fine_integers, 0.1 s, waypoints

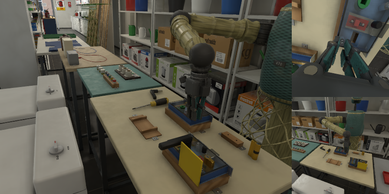R 750 70 80, 0 2 -100, -100 0 0, 14. Camera 1216 625 452, -38 -83 -40, -91 41 2
75029,6999,8046,-22170,22072,161,1368

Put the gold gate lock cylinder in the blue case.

74912,7345,9824,-22218,22025,186,1370
